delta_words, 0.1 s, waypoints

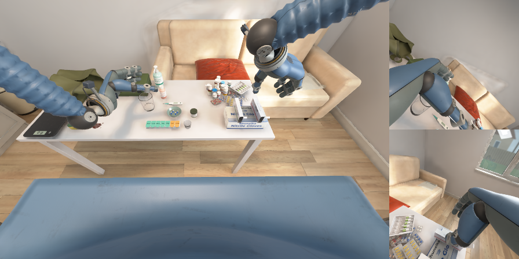R 338 380 519, 8 96 28, 99 -12 12, 75, tips 27 24 198, 37 125 200, 7 126 200, -22 126 194. L -243 377 580, 78 23 58, 59 3 -81, 154, tips 26 17 196, 37 -167 199, 7 -168 200, -22 -169 194. Camera 609, 0 81 59, 100 0 0

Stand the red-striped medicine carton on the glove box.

R up 43 tipnear 1 open 1t500500500i500501500m500500500r500500500 L right 0 tipaway 0
